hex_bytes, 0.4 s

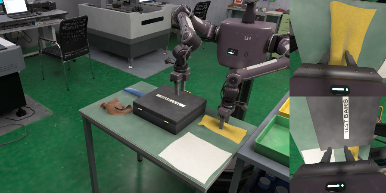R 190 588 1130, 6 100 6, 67 -9 74, 40. L 444 782 1104, -1 100 0, -68 -1 -74, 48. Base. Camera 797, 1 48 88, 100 -1 0

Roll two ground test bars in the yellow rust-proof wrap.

800800800800800800A338007FF8007EF80180199B800800800
